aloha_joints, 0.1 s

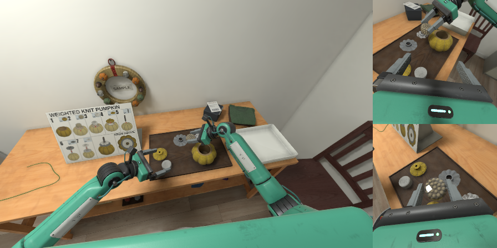R joints 18 20 -22 98 -119 66 -43, 606 -86 142, 33 73 -60, 91 -41 0, 53. L joints 5 40 -35 126 -129 40 -17, 460 73 184, 45 -77 -45, -86 -51 0, 110. Torso joints 772. Base. Camera 134 -8 762, 68 -7 -73, -11 -99 0
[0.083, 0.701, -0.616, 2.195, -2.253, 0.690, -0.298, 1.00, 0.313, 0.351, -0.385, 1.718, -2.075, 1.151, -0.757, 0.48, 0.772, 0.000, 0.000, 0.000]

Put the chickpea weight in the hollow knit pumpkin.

[0.083, 0.701, -0.616, 2.195, -2.254, 0.691, -0.297, 1.00, 0.230, 0.444, -0.314, 1.789, -1.985, 1.162, -0.804, 0.41, 0.772, 0.000, 0.000, 0.000]
